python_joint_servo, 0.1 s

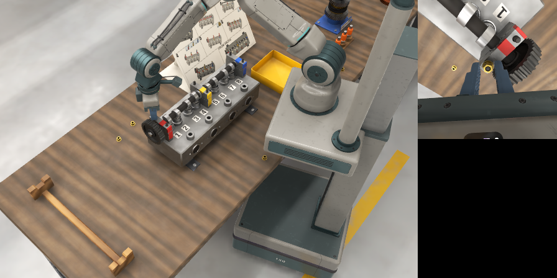R joints 8 54 62 93 -52 66 -141, 536 279 204, 0 -1 -100, -47 88 -1, 22. Torso joints 593. Base. Camera 25 1101 1312, 22 -57 -80, -93 -36 0
arm.servo_j([0.137, 0.948, 1.079, 1.619, -0.907, 1.156, -2.460])
arm.gripper.move(0.022)
torso.move(0.593)
base.move(0.000, 0.000, 0.000)

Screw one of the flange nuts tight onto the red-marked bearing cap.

arm.servo_j([0.150, 0.964, 1.104, 1.620, -0.922, 1.165, -2.564])
